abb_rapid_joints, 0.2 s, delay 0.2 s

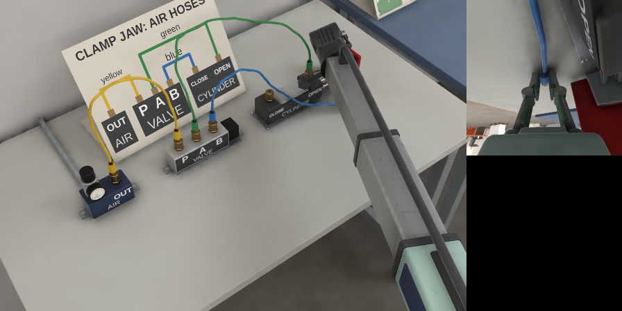R joints 57 86 233 241 -21 -88 94, 494 -819 19, -30 -18 -94, 50 -87 0, 15. Torso joints 660. Base. Camera 275 304 1097, 30 -58 -76, -91 -42 -3
MoveAbsJ [56.6,86.5,233.5,240.9,-20.7,-87.8,94.5], vmax, fine, tool0;
g_MoveTo 14.8;
Set_torso [659.7];
Set_base [0.0,0.0,0.0];

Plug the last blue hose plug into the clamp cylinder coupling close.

MoveAbsJ [57.3,87.6,222.9,230.3,-19.2,-87.0,95.0], vmax, fine, tool0;
g_MoveTo 0.0;
Set_base [0.1,0.1,0.0];
